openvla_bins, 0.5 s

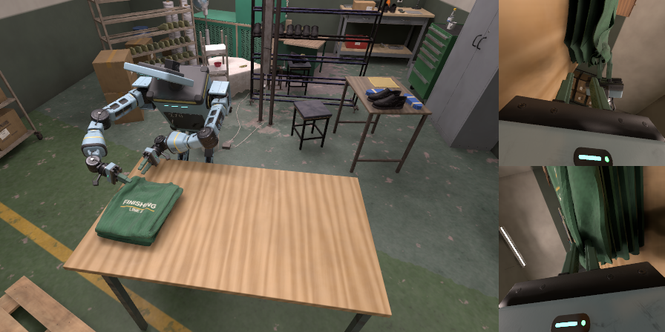R -615 83 1357, 89 45 -5, -28 64 71, 12. L -597 23 1471, -37 77 -52, -9 -58 -81, 31. Base. Camera 1045, 1 -76 -65

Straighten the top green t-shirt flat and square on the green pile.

127 127 128 128 127 128 15 128 128 128 128 128 128 73 128 128 128
